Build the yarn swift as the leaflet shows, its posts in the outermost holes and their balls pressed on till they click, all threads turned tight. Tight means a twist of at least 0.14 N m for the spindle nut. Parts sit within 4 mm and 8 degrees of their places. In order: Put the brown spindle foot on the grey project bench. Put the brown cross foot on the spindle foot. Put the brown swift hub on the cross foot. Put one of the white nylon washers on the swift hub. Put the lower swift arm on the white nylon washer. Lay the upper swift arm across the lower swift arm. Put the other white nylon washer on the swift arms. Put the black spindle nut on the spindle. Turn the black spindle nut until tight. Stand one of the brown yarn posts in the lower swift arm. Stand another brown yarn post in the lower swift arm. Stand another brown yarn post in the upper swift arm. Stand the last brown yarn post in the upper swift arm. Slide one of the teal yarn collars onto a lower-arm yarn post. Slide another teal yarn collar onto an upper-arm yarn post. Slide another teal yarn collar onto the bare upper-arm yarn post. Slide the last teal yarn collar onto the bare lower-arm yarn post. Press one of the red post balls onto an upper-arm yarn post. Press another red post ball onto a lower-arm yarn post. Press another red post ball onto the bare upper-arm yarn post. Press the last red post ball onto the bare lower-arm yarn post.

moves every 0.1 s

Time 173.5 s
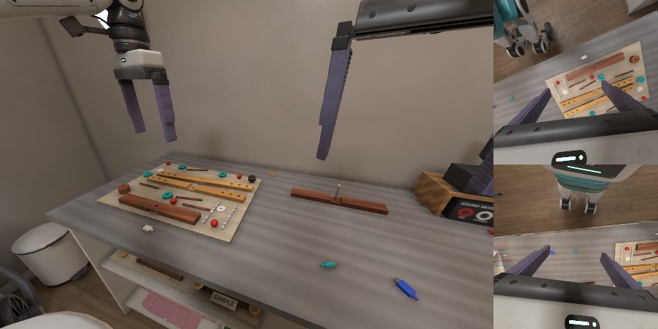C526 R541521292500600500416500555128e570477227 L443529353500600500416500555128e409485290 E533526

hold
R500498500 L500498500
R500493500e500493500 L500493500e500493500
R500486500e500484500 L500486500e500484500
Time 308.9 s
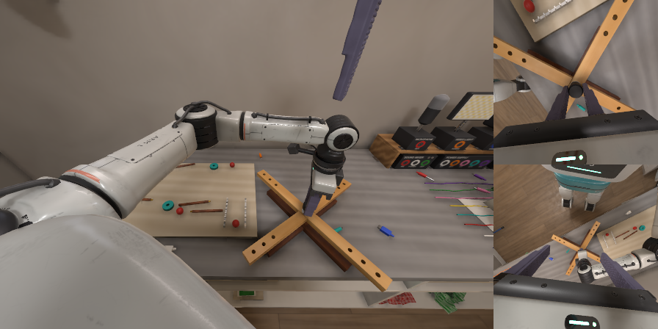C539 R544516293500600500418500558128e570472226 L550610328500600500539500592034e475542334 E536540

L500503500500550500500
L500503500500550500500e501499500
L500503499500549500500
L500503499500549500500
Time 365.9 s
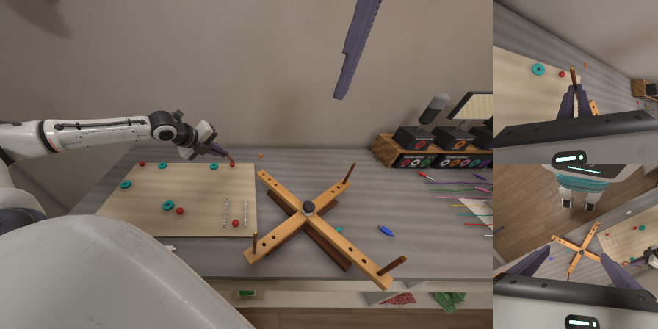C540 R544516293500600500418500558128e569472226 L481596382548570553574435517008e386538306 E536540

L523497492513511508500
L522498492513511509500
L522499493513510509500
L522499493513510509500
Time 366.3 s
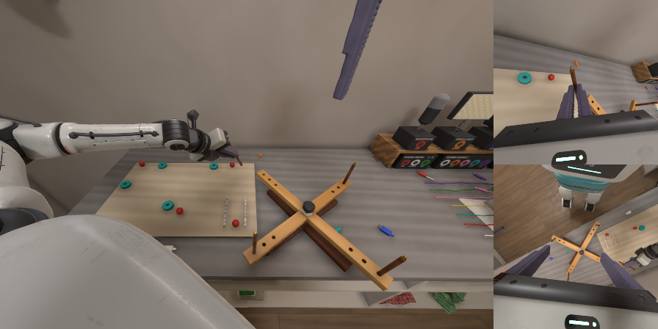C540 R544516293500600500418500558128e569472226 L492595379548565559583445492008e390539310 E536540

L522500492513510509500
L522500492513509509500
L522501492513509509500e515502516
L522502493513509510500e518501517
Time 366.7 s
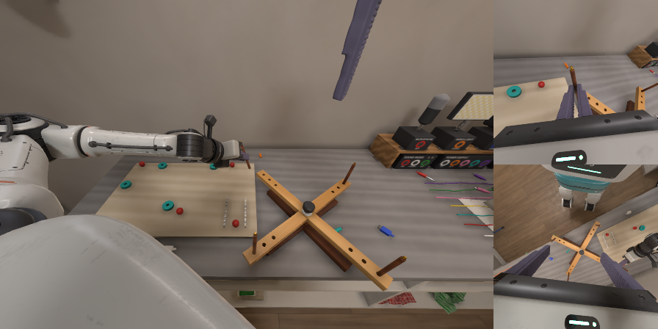C540 R544516292500600500418500558128e569472226 L501595376548560564587461470008e396541316 E536540

L522502493514509511500
L522503492513509511500
L522503492513509511500
L521504492513508510500
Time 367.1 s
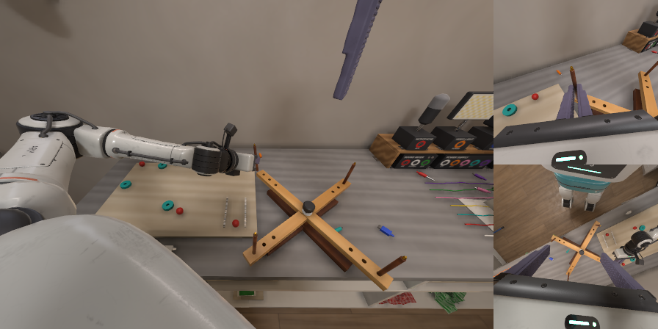C540 R544516293500600500418500558128e569472226 L511596372548554569587485453008e405543324 E536540

L520504493512507509500
L516503494509506508500
L511503496506504506500
L507504500503502503500
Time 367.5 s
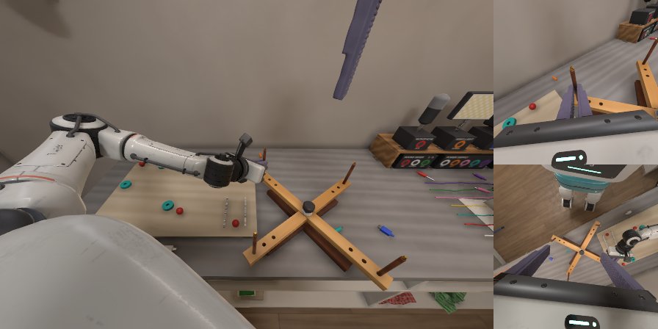C540 R544516293500600500418500558128e569472226 L517598370547550572584500445008e413546328 E536540

L503505503
L502505502
L501504502500500500500
L500503502
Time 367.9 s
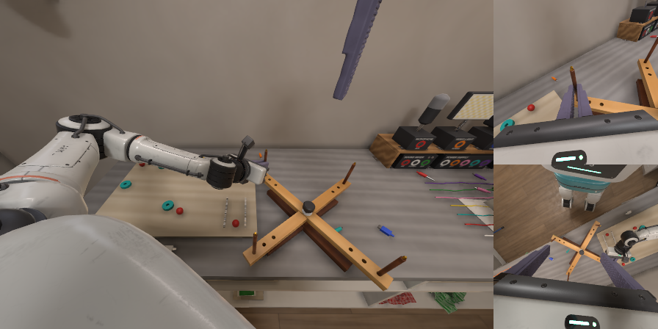C540 R544516293500600500418500558128e569472226 L518600371547550572584501445008e414546329 E536540

L500502501
hold
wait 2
L499501500
L499502501500500499500
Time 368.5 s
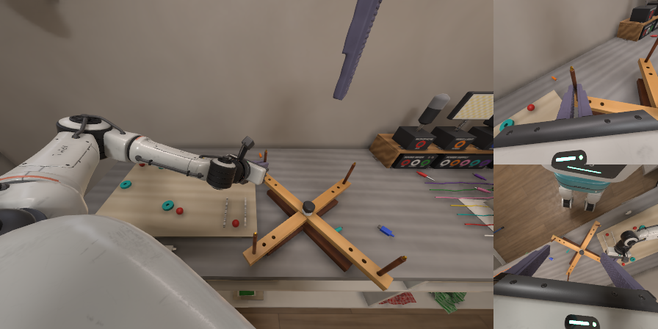C540 R544516293500600500418500558128e569472226 L518601371547550572584500445008e414547329 E536540

L499504501
L499505500
L500504499
L501503499
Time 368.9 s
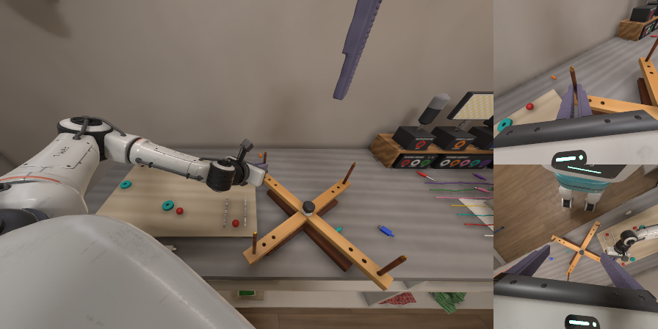C540 R544516293500600500418500558128e569472226 L518602371548550572584500445008e414547329 E536540

L501502499
L501502499
L500502500
L500502500
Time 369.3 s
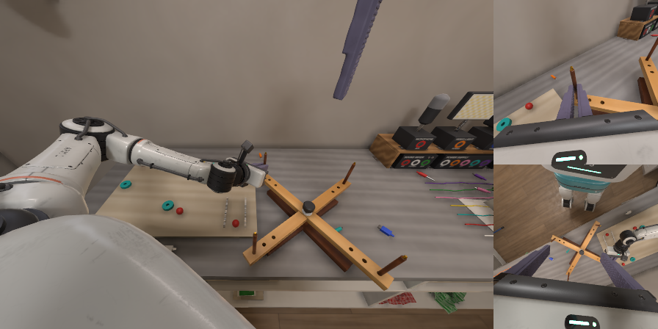C540 R544516293500600500418500558128e569472226 L518603371548550572584500445008e414548329 E536540

L500502500
L500503501
hold
hold
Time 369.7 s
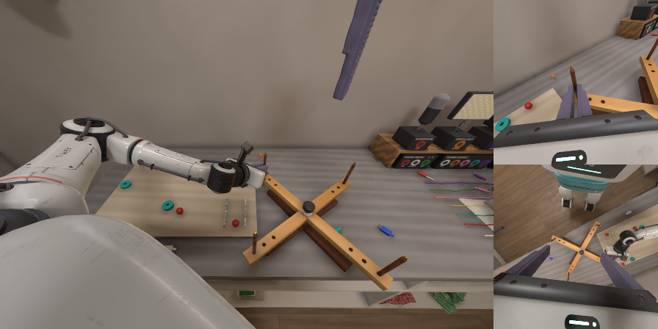C540 R544516293500600500418500558128e569472226 L518604372548550572584500445008e414548329 E536540

hold
hold
L500502499
L500504499500500500524
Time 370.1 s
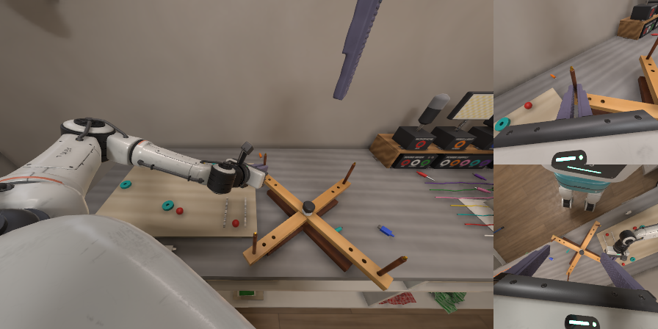C540 R544516293500600500418500558128e569472226 L518604371548550572584500445008e414548329 E536540

hold
hold
hold
L499499499
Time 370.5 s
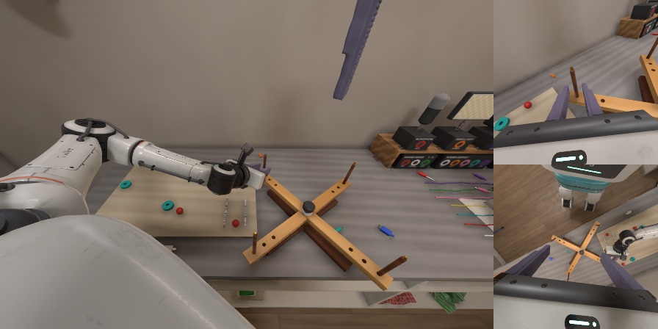C540 R544516293500600500418500558128e569472226 L518605371548550572584500445032e415549329 E536540

L495492493
L490485487
L483485488496497497500
L477490494492495493500
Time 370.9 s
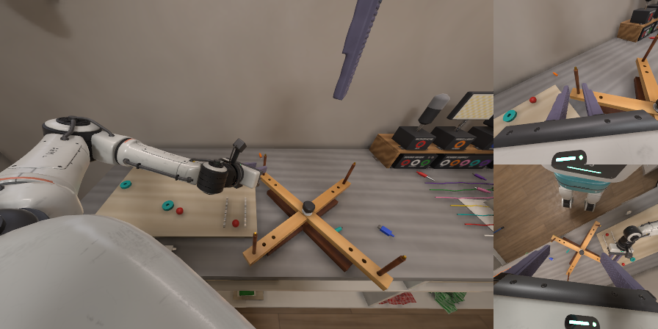C539 R544516293500600500418500558128e569472226 L512600367547551572585495448032e409546327 E536540

L475497501490493490500
L474502506489491489500
L475504508488491489500
L475504509488491489500
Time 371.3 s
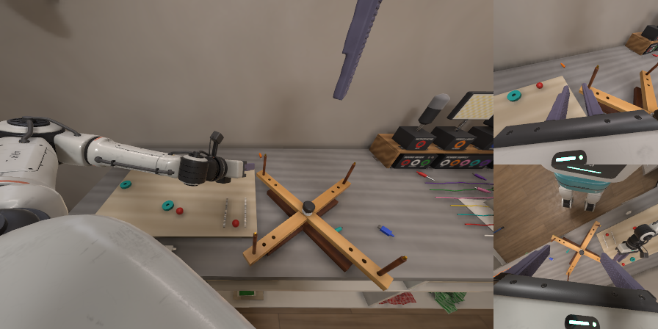C540 R544516293500600500418500558128e569472226 L502600369547555569588475460032e398543318 E536540

L475504509488490489500
L475504508488490489519
L475504508488490489500
L474504508488490490500
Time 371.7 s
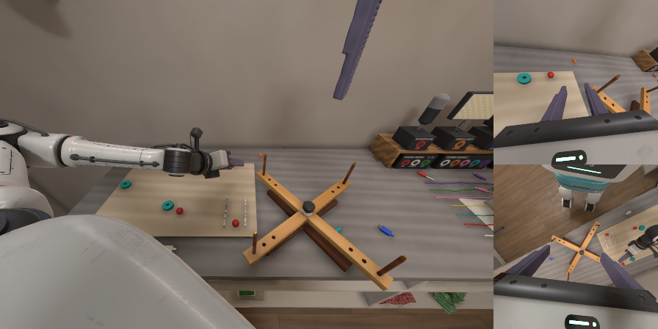C540 R544516293500600500418500558128e569472226 L490602373547560565586452482051e390540310 E536540

L474504508488490490500
L475504508488490490500
L475504509488489490500
L475504508488489490500
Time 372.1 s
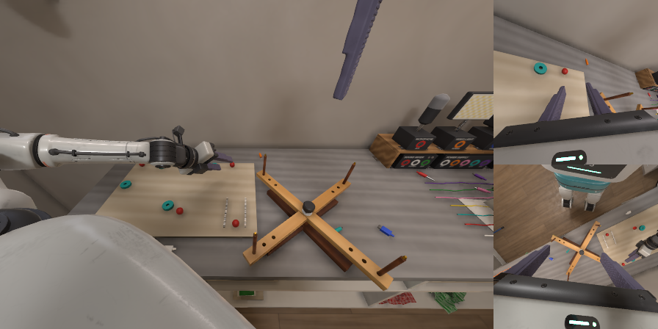C540 R544516293500600500418500558128e569472226 L480604376547564562579439503051e384537303 E536540

L475504508488489491500
L475503508489489491500e492499488
L475503508489489491500e494499488
L475504508488488491500e494499490
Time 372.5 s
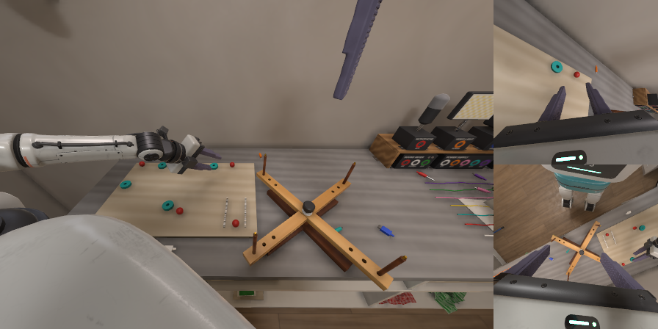C540 R544516293500600500418500558128e569472226 L467605380546568557565430530051e381536297 E536540

L474505508488488491500e497498492
L475504508488488491500
L474504508488488492500
L475504508489488492500
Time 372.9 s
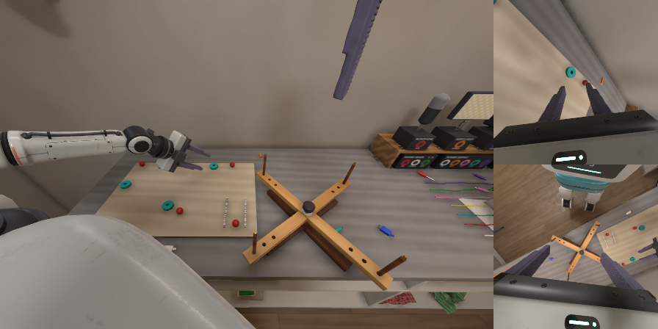C540 R544516293500600500418500558128e569472226 L457607383545571553550430551051e379535294 E536540

L475504508489488492500
L475503508488487492500
L475503508488487492500
L475504507489487493500
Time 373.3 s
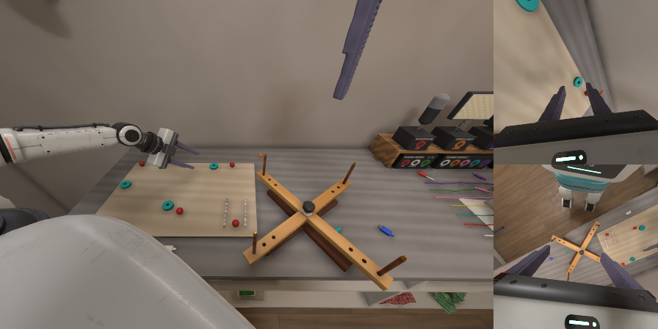C540 R544516293500600500418500558128e569472226 L445608387544575549527437573051e379534293 E536540

L474504507489487493500
L474504508488487493500
L475504508488487493500
L475504508489486494500
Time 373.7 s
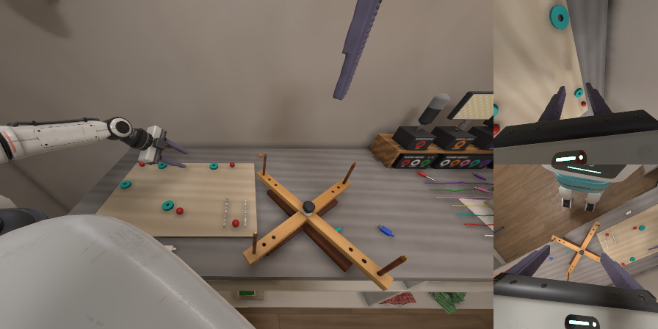C540 R544516293500600500418500558128e569472226 L434610390543579544504450586051e379535293 E536540

L475504508489486494500
L475504508489486494500
L475504508489486494500
L475503508489486494500
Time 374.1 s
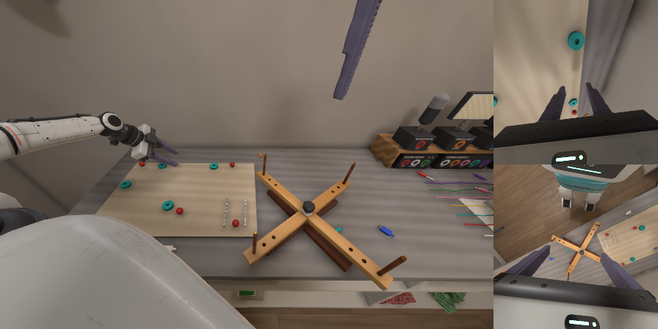C540 R544516293500600500418500558128e569472226 L422612394542582539481466592051e380536296 E536540

L474503508489486495500
L474504508489486495500
L475504508489486495500
L475504508489485495500
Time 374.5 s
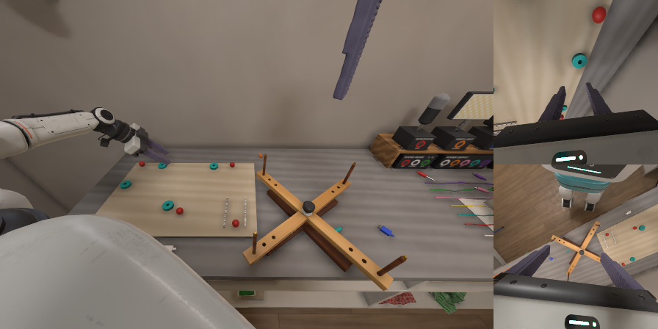C540 R544516293500600500418500558128e569472226 L411613397542584534459484590051e383537301 E536540

L475504508490486496500
L476504507491487497500
L481503506492489497500
L488502504494492498500
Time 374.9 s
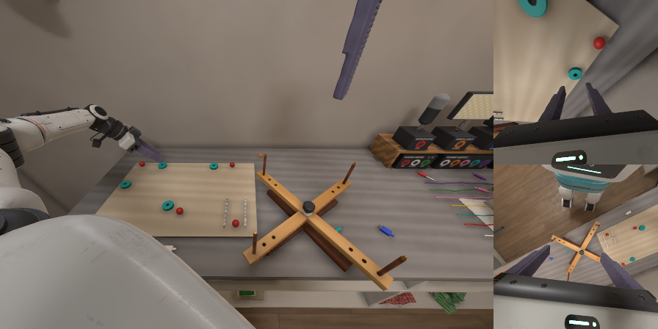C540 R544516293500600500418500558128e569472226 L402615400541586530442499582051e388539307 E536540

L495502503
L500503502
L502503501
L501502501
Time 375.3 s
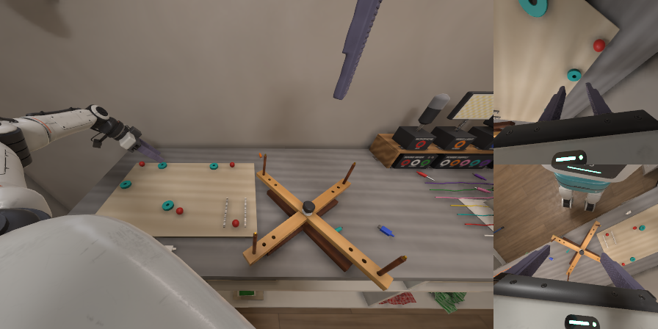C540 R544516293500600500418500558128e569472226 L402616401540587530441500581051e389540309 E536540

hold
hold
L500500500500499500500
hold
hold
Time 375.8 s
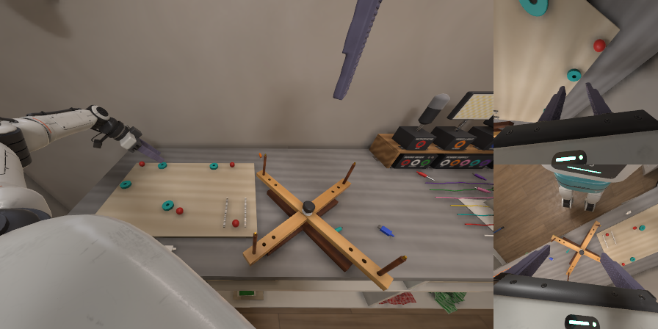C540 R544516293500600500418500558128e569472226 L402616401540587530440500580051e389540309 E536540

L500508500500501500500
L501517500
L501521500
L500520499
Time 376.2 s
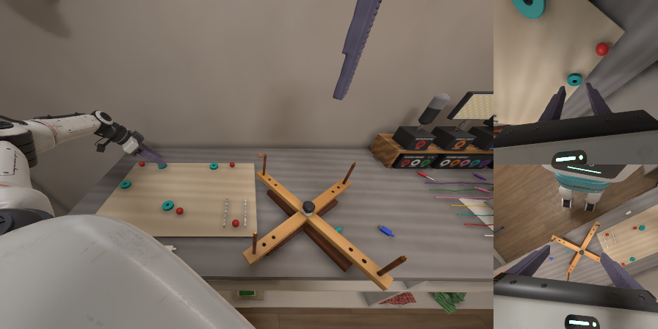C540 R544516293500600500418500558128e569472226 L402622401540587530441500581051e391541311 E536540

L500515500
L499510500
L500505500
hold
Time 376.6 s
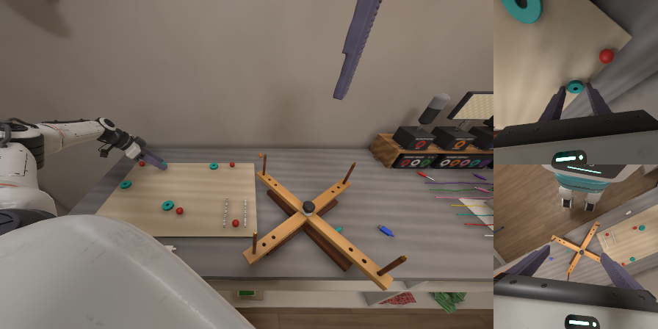C540 R544516293500600500418500558128e569472226 L402627401540587530441500581051e392542312 E536540

hold
L500500500500500500460
L500500500500500500460
L499500500500500500460
hold
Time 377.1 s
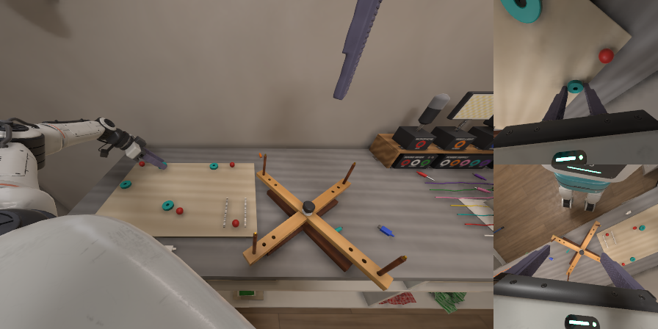C540 R544516293500600500418500558128e569472226 L402627401540587530441500581038e392542313 E536540

L500500500500500500460
hold
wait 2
L501489500
L505478500
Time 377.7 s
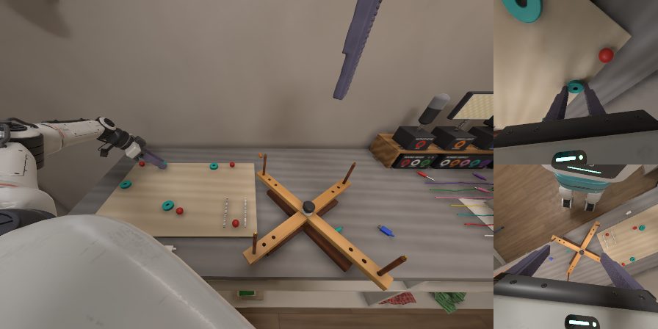C540 R544516293500600500418500558128e569472226 L402625401540587530441500581038e391542312 E536540

L523479500
L541486501
L550489502
L552489501
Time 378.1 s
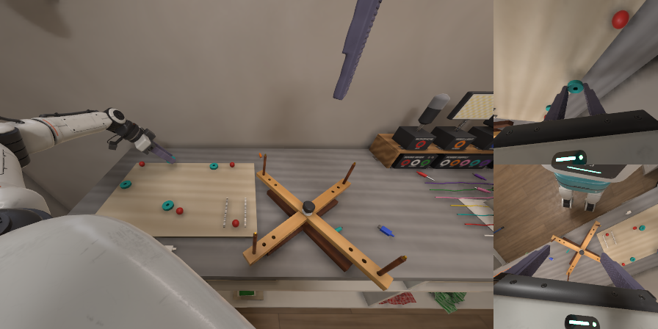C540 R544516293500600500418500558128e569472226 L417618401540587530441499581038e389539309 E536540

L553490500
L553490499
L553490499
L552490498
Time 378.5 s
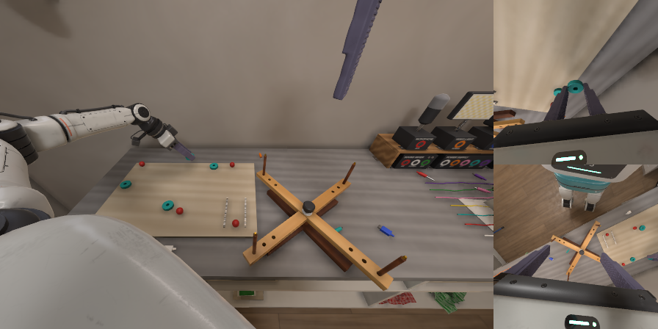C540 R544516293500600500418500558128e569472226 L440613401540587530441499581038e391540311 E536540

L552490497
Re500500501 L552490496e513499514
L552489495e515497515
L552488495
